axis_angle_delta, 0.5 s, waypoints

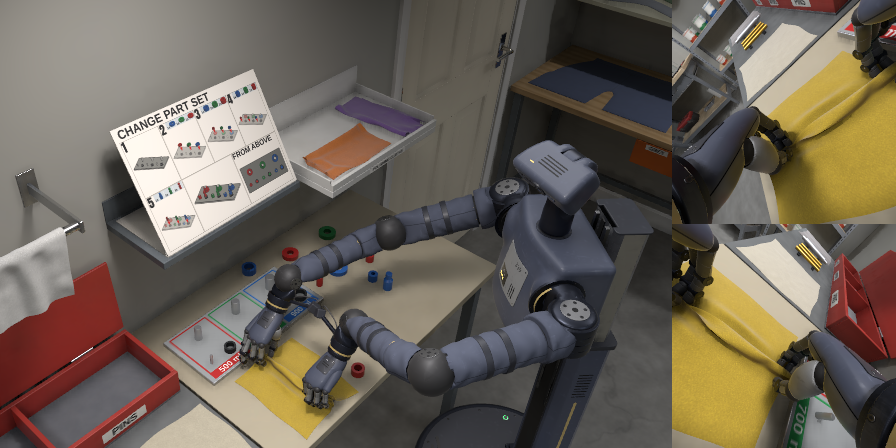R 715 -16 16, 0 -1 -100, 68 73 -1, 16, tips 15 32 124, 21 64 126, 4 61 125, -12 99 122, -28 97 106. L 593 115 15, -1 -1 -100, -77 -63 2, 0, tips 16 -41 122, 21 -55 124, 5 -56 124, -13 -53 122, -28 -55 109. Base. Camera 701 1225 1431, -9 -78 -62, -100 8 4

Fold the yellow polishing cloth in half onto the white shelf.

right position: 0.0 -0.1 0.1; rotation: 0.10 -0.78 -0.62 0.7; gripper: 0.2; thumb: 0.0 0.4 0.0; index: 0.0 -1.1 -0.1; middle: 0.0 -0.9 0.0; ring: 0.0 -0.9 0.0; little: 0.0 -0.9 0.4
left position: 0.1 0.1 0.0; rotation: -0.45 0.89 -0.07 0.3; thumb: 0.5 -3.2 -1.8; index: -0.1 1.9 -0.9; middle: 0.0 0.9 -0.4; ring: 0.0 0.1 0.0; little: 0.0 0.2 0.0
base: 0.0 0.0 0.0
